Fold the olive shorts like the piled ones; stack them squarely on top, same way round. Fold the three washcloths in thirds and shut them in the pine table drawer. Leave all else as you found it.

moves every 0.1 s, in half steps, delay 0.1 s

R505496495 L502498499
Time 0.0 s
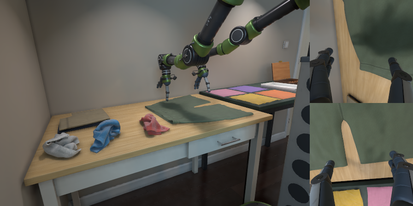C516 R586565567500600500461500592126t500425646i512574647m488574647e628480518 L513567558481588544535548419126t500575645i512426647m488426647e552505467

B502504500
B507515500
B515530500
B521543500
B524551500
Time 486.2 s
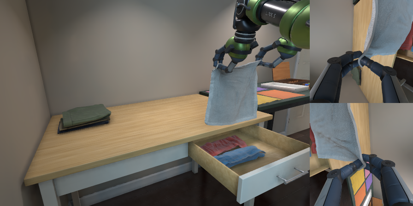C516 R619515450455552572479415548000t500495642i512506644m488507645e700495361 L566516428477552582521585451000t500505641i512493644m488493644e576495308

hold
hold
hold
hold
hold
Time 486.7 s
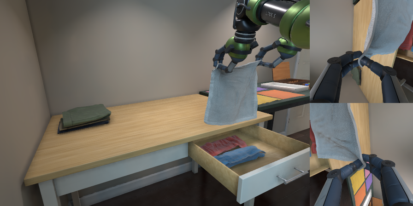C516 R619515450455552572479415548000t500495642i512506644m488507645e700495361 L566516428477552582521585451000t500505641i512493644m488493644e577495308

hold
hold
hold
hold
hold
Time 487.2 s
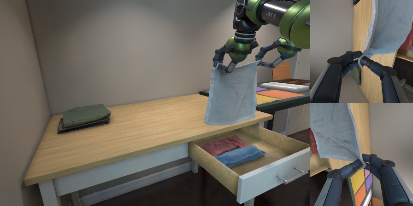C516 R619515450455552572479415548000t500495642i512506644m488507645e700495361 L566516428477552582521585451000t500505641i512493644m488493644e577495308

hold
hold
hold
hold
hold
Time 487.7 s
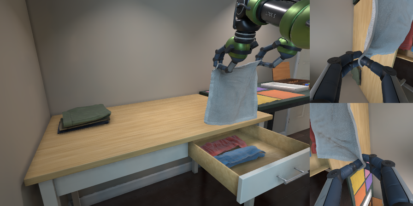C516 R619515450455552572479415548000t500495642i512506644m488507645e700495361 L566516428477552582521585451000t500505641i512493644m488493644e577495308

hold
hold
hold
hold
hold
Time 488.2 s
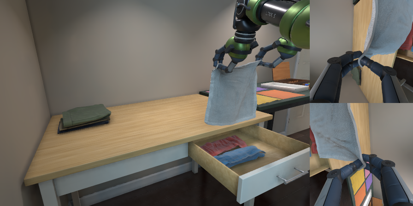C516 R619515450455552572479415548000t500495642i512506644m488507645e700495361 L566516428477552582521585451000t500505641i512493644m488493644e576495308

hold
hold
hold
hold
R501502498 L501502498
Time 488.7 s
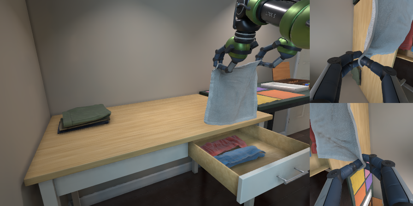C516 R619515450455552572479415548000t500495642i512506644m488507645e700495361 L566516428477552582521585451000t500505641i512493644m488493644e577495308

R501512498e500514500 L501512498e500514500
R501530498e500530500 L501530498e500530500
R500550500e500546500 L500550500e500546500
R500566500e502554499 L500566500e501554498
R500568500e502556499 L500568500e501556498
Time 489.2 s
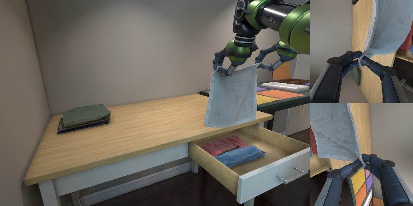C516 R619520450455552572479415548000t500495642i512506644m488507645e700500361 L566521428477552582521585451000t500505641i512493644m488493644e577500307

R501564498e502558499 L501564498e501558498
R501558498e500558500 L501560498e500558500
R501556498e500558500 L501556498e500558500
R500556500e500558500 L501556498e500558500
R500554500e500558500 L500554500e499558502
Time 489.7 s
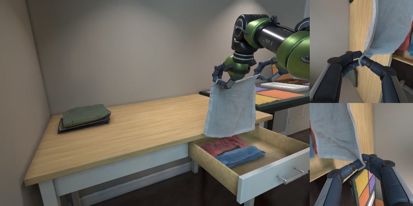C516 R619533450455552572479415548000t500495642i512506644m488507645e701511361 L566533428477552582521585451000t500505641i512493644m488493644e577511307

R500548500e498558501 L500548500e499558504
R501534498e497550503 L500534500e500550506
hold
hold
hold
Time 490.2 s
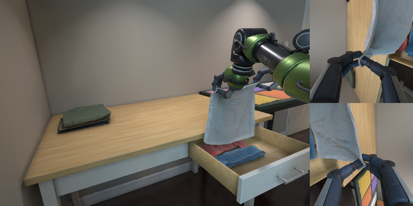C516 R619540450455552572479415548000t500495642i512506644m488507645e700520361 L566540428477553582521585451000t500505641i512493644m488493644e577520308

hold
hold
hold
R499500504 L499500504
R497498510 L496498507
R493498519498502499500 L494498515500502500500
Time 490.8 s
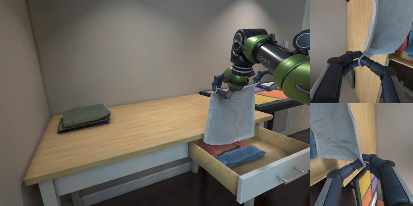C516 R619540451455552572479415548000t500495642i512506644m488507645e700520361 L566541428477552582521585451000t500505641i512493644m488493644e577520308

R489498524 L490496522499502498500
R487498532 L486498529
R483498539 L483496537
R482498543499500498500 L482498541498500499500
R481498545 L482498543498500499500
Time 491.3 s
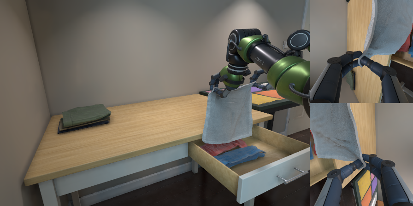C516 R616540457456553572479416550000t500495642i512506644m488507645e694522366 L563540434478553582521584451000t500505641i512493644m488493644e578522315

R481500545497500497500 L482500541496500499500
R481502545 L480500540
R481504545496500499500 L480502540496500499500
R482506543496500499500 L480504540496500499500
R482506543494500498500 L480506540494500498500
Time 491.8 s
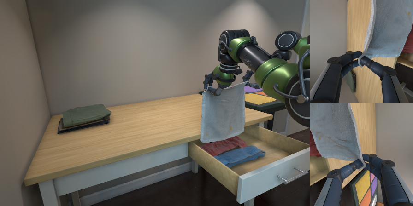C516 R613541465457555571478417551000t500495642i512506644m488507645e685524373 L560540441479555581522583449000t500505641i512493644m488493644e578524326

R482508543 L480508540
R482510543494500498500 L482510541494500498500
R482512541495500496500 L482512541494500498500
R482514541495500496500 L482514541493500496500
R483516539493500496500 L482516541493500496500
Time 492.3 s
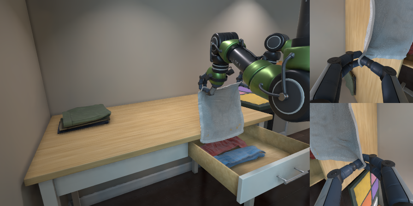C516 R609543474457558569477419554000t500495642i512506644m488507645e679525381 L556543450480558579523581446000t500505641i512493644m488493644e576525336

R483520539492500498500 L483518539493500496500
R483520539492500498500 L483520539492500498500
R485522537492500498500 L483522537492500498500
R485524537493500496500 L483524537492500498500
R486526536493500496500 L484526535493500496500
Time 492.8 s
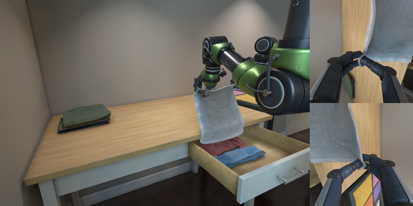C516 R606547481459563566475422558000t500495642i512506644m488507645e673525389 L553547458481563575525577442000t500505641i512493644m488493644e575525346

R486528534493500496500 L486528534493500496500
R486530534492500498500 L486528534493500496500
R487530532492500498500 L487530532492500498500
R487532532490500497500 L487532532490500497500
R487532532491500495500 L488534530490500497500
